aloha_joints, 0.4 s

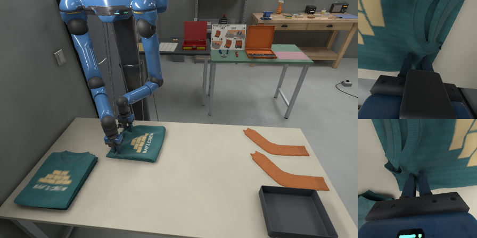R joints -33 31 50 0 -82 34, 522 73 23, 0 0 -100, 2 100 0, 14. L joints -29 -12 107 0 -95 28, 327 78 26, 0 0 -100, -2 -100 0, 28. Torso joints 716. Base. Camera 1286 576 907, -78 -12 -62, -13 99 -3
[-0.511, -0.205, 1.866, -0.001, -1.659, 0.490, 0.30, -0.578, 0.547, 0.875, 0.000, -1.425, 0.595, 0.15, 0.716, 0.000, 0.000, 0.000]

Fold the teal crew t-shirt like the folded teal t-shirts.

[-0.493, -0.212, 1.865, 0.000, -1.649, 0.472, 0.19, -0.587, 0.566, 0.834, 0.001, -1.403, 0.604, 0.09, 0.716, 0.000, 0.000, 0.000]
